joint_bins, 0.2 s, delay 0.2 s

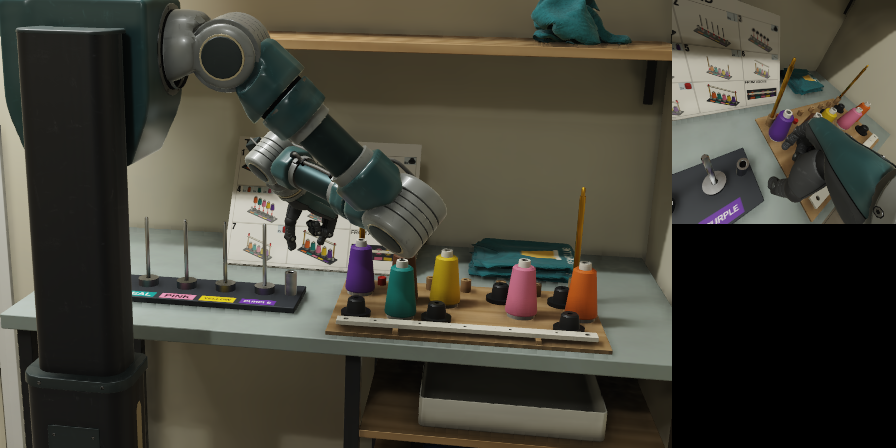R joints 5 49 -35 131 1 -92 104, 428 -217 138, 24 16 -96, 62 -78 3, 29, tips 15 16 125, 15 77 126, 6 44 74, -10 40 66, -22 39 59. Torso joints 833. Base. Camera -1160 -483 602, 96 13 -26, 14 -99 2

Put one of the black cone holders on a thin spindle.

113 129 134 123 118 130 157 77 128 128 128 128 128 128 128 128 128 128 128 128 128 128 128 129 128 128 128
